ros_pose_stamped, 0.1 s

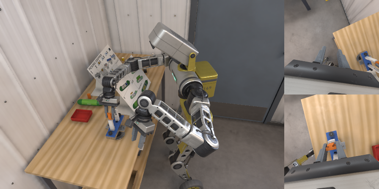R 522 103 1046, 13 32 -94, 92 -38 0, 27. L 385 424 1182, 28 17 -95, 50 -87 -1, 37. Base. Camera 388 966 1883, -6 -77 -63, -99 14 -7
right_pose: {position: {x: 0.5218, y: 0.1031, z: 1.0462}, orientation: {x: -0.818, y: -0.548, z: -0.143, w: 0.098}}
right_gripper: {position: 0.0272}
left_pose: {position: {x: 0.3854, y: 0.4240, z: 1.1824}, orientation: {x: -0.953, y: -0.255, z: -0.158, w: 0.048}}
left_gripper: {position: 0.0371}
base: {forward: 0.0000, left: 0.0000, turn_left: 0.000}

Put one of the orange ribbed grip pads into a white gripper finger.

right_pose: {position: {x: 0.5207, y: 0.1040, z: 1.0442}, orientation: {x: -0.818, y: -0.548, z: -0.144, w: 0.098}}
right_gripper: {position: 0.0001}
left_pose: {position: {x: 0.3854, y: 0.4240, z: 1.1823}, orientation: {x: -0.953, y: -0.255, z: -0.158, w: 0.048}}
